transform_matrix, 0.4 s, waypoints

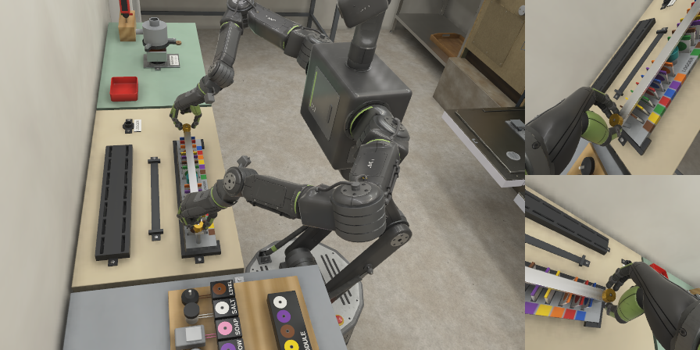R 438 -254 96, 0 0 -100, 94 -34 0, 27, tips 9 27 123, 25 67 125, 6 71 125, -10 41 56, -22 41 51. L 473 172 97, 1 0 -100, -87 49 -1, 19, tips 16 -30 124, 24 -64 125, 6 -65 124, -10 -43 56, -22 -42 51. Base. Camera 594 897 947, -26 -69 -67, -96 28 9
right matrix: 0.339 0.941 0.003 0.438 0.941 -0.339 0.000 -0.254 0.001 0.003 -1.000 0.096; gripper: 0.027; thumb: 0.009 0.027 0.123; index: 0.025 0.067 0.125; middle: 0.006 0.071 0.125; ring: -0.010 0.041 0.056; little: -0.022 0.041 0.051
left matrix: -0.494 -0.870 0.008 0.473 -0.870 0.494 -0.003 0.172 -0.001 -0.008 -1.000 0.097; gripper: 0.019; thumb: 0.016 -0.030 0.124; index: 0.024 -0.064 0.125; middle: 0.006 -0.065 0.124; ring: -0.010 -0.043 0.056; little: -0.022 -0.042 0.051
base: 0.000 0.000 0.000

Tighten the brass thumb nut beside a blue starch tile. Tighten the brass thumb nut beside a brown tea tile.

right matrix: -0.204 0.979 0.001 0.438 0.979 0.204 0.000 -0.255 -0.001 0.001 -1.000 0.098; gripper: 0.036; thumb: 0.014 0.021 0.124; index: 0.024 0.072 0.126; middle: 0.006 0.072 0.125; ring: -0.010 0.040 0.063; little: -0.022 0.039 0.058
left matrix: -0.496 -0.868 0.009 0.473 -0.868 0.496 -0.004 0.173 -0.001 -0.009 -1.000 0.093; gripper: 0.004; thumb: 0.016 -0.047 0.119; index: 0.023 -0.055 0.123; middle: 0.006 -0.057 0.121; little: -0.021 -0.042 0.051
